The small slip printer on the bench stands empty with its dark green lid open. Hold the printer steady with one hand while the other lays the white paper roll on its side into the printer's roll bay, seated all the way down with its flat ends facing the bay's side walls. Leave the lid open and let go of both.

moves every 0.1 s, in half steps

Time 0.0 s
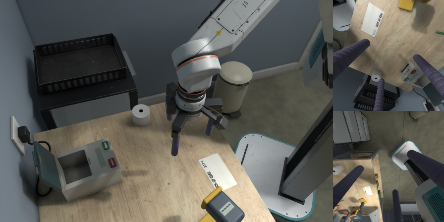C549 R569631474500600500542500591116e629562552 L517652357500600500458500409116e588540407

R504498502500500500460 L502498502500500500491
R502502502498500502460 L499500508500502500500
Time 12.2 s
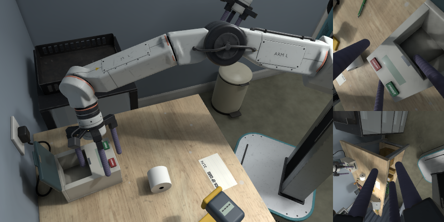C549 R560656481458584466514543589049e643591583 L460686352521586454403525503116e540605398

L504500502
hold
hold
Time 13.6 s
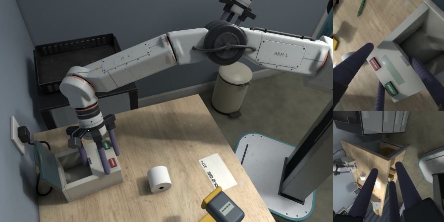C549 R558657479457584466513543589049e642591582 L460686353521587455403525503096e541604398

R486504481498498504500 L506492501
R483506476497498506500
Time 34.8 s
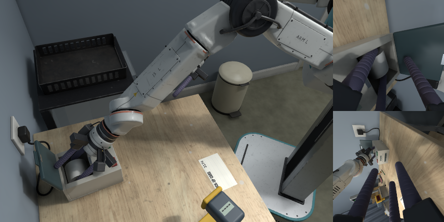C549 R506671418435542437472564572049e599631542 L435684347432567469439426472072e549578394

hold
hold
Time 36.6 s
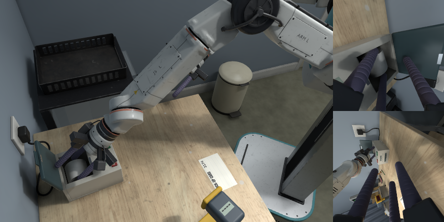C549 R506671418435543437472564572049e599631541 L435682347433568470438427471069e550576395

L515446506
L530436513
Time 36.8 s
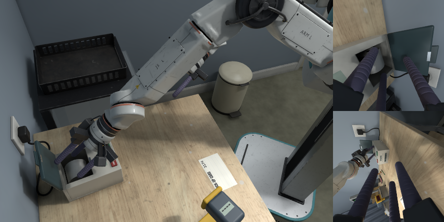C549 R506671418435543437472564572049e599631541 L437676347433568470439426471069e553572396

L542432519
L553430522
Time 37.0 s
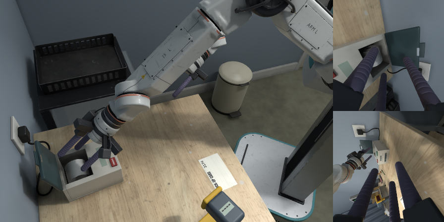C549 R506671418435543437472564572049e599631542 L441669349433568470439426472069e557565398

L557436524
L547450521
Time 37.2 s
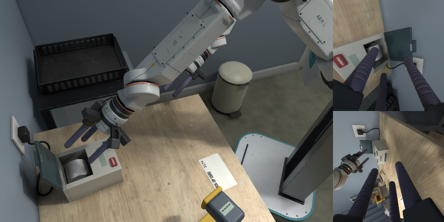C549 R506671418435542437472564572049e599631541 L447662352433568470439426472069e563558400

L532468515
L517486506
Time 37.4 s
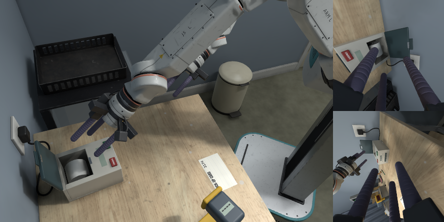C549 R506671418435542437472564571049e599631541 L450658354433568470439426472069e566555402

L506494501
hold
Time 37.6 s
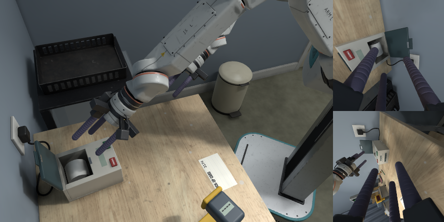C549 R506671418435543437472564572049e599631541 L451658354433568470438427472069e567554402

hold
hold
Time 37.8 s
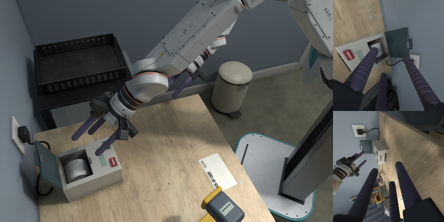C549 R506671418435543437472564572049e599631541 L451658354433568470438427471069e567554402

hold
hold
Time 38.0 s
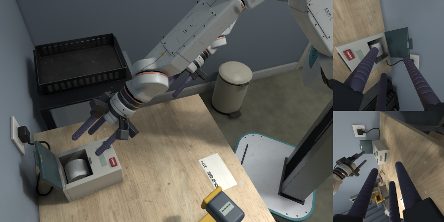C549 R506671418435542437472564572049e599631541 L451658354433568470438427471069e567554403

L504496502
hold
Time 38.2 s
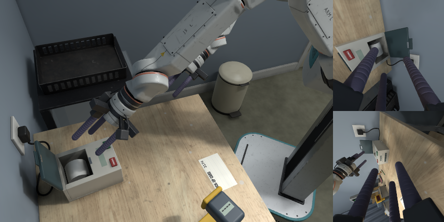C549 R506671418435543437472564572049e599631541 L451658354433568470438427471069e567554403

hold
hold
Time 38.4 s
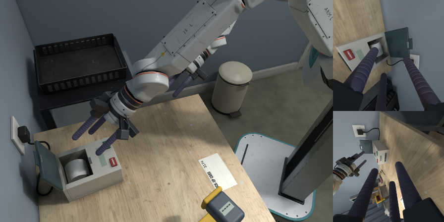C549 R506671418435543437472564572049e599631541 L451658354433568470438427472069e567554403

hold
hold
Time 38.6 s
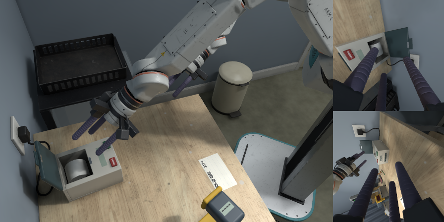C549 R506671418435543437472564572049e599631541 L451658354433568470438427472069e567554403

done
